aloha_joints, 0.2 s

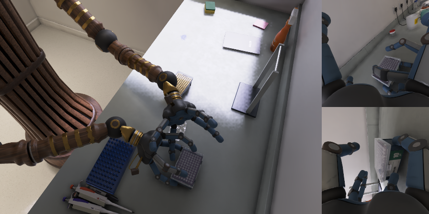R joints 37 55 -90 83 -23 -47 -50, 985 -153 81, 98 1 -19, -14 71 -69, 135, tips 0 -72 179, 82 -10 179, -10 82 179, -64 0 179. L joints 2 43 -26 63 -100 31 -128, 990 -122 167, 65 -75 -7, -69 -63 37, 195, tips 0 137 159, 137 0 162, 0 -137 162, -137 0 162. Torso joints 369. Camera 1002 -413 823, -22 50 -84, 91 42 1
[0.031, 0.749, -0.458, 1.093, -1.749, 0.545, -2.240, 1.00, 0.000, 0.137, 0.159, 0.137, 0.000, 0.162, 0.000, -0.137, 0.162, -0.137, 0.000, 0.162, 0.651, 0.968, -1.576, 1.450, -0.409, -0.817, -0.865, 0.69, 0.000, -0.072, 0.179, 0.082, -0.010, 0.179, -0.010, 0.082, 0.179, -0.064, 0.000, 0.179, 0.369]

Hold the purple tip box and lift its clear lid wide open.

[0.013, 0.769, -0.459, 1.040, -1.728, 0.540, -2.280, 1.00, 0.000, 0.137, 0.159, 0.138, 0.000, 0.161, 0.000, -0.138, 0.161, -0.138, 0.000, 0.161, 0.651, 0.966, -1.576, 1.446, -0.413, -0.814, -0.862, 0.76, 0.000, -0.083, 0.179, 0.085, 0.004, 0.178, 0.004, 0.085, 0.178, -0.083, 0.000, 0.179, 0.370]
